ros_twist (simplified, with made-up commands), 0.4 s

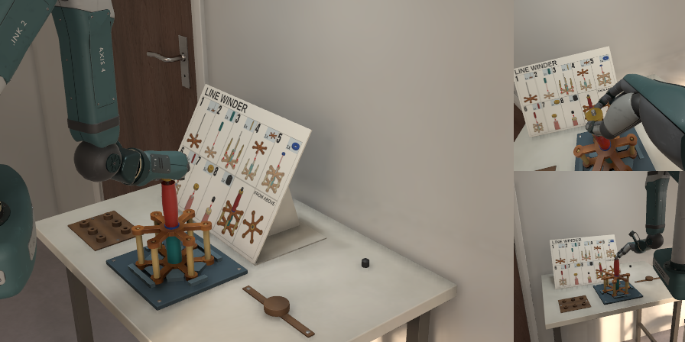R 409 312 975, 13 78 -61, 99 -16 0, 14, tips 14 26 124, 16 66 125, 7 44 63. Camera 184 -971 1538, 28 87 -40, 95 -31 -3

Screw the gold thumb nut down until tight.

twist: {linear: {x: -0.001, y: 0.002, z: 0.002}, angular: {x: -0.18, y: 0.00, z: 0.08}}
gripper: {position: 0.011}
thumb: {thumb_x: -0.006, thumb_y: -0.022, thumb_z: 0.004}
index: {index_x: -0.002, index_y: 0.025, index_z: 0.006}
middle: {middle_x: 0.000, middle_y: -0.003, middle_z: 0.000}
